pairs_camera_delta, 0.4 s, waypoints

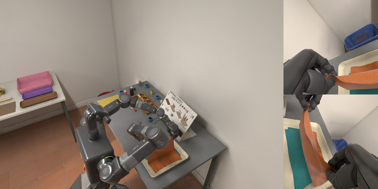R 57 406 1363, 6 82 57, 96 11 -26, 0, tips 16 47 121, 21 57 125, 4 54 124, -13 52 121, -27 54 109. L 248 338 1449, 18 88 43, -71 -19 68, 0, tips 15 -45 122, 22 -55 125, 4 -55 123, -12 -52 122, -28 -55 109. Base. Camera 1281, -2 -81 -58

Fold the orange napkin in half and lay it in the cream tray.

R: position x=-12 y=+6 z=+30 rotation rx=+0.1 ry=-0.1 rz=+0.0 thumb thumb_x=+0 thumb_y=+6 thumb_z=-2 index index_x=-1 index_y=-9 index_z=-3 middle middle_x=+0 middle_y=-1 middle_z=-1 ring ring_x=+0 ring_y=+0 ring_z=+0 little little_x=+0 little_y=+0 little_z=+0 | L: position x=-13 y=+6 z=+31 rotation rx=+0.1 ry=+0.0 rz=+0.1 thumb thumb_x=+2 thumb_y=-9 thumb_z=-4 index index_x=-1 index_y=+8 index_z=-3 middle middle_x=+0 middle_y=+1 middle_z=+0 ring ring_x=+0 ring_y=+0 ring_z=+0 little little_x=+0 little_y=+0 little_z=+0 | base forward=+0 left=+0 turn_left=+0.0
